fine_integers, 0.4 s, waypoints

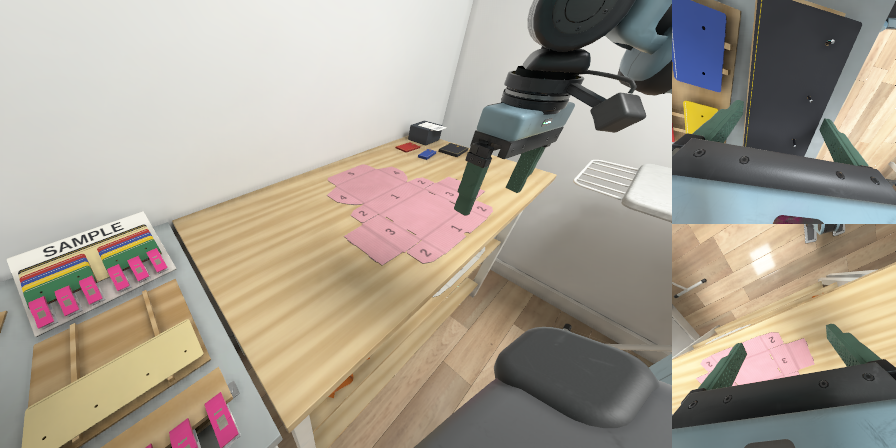R 370 -398 273, 0 0 -100, 0 100 0, 110. L 355 454 72, 0 0 -100, -98 -18 0, 105. Base. Camera 207 -43 467, 68 -39 -62, -50 -87 0
37008,-39816,27295,-3,31407,-3,11000,35533,45445,7237,24125,-20096,2,10545,0,0,0

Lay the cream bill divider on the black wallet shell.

37007,-39818,27294,-1,31408,-3,11000,36108,44505,9497,24127,-20096,11,9945,4,-1,0
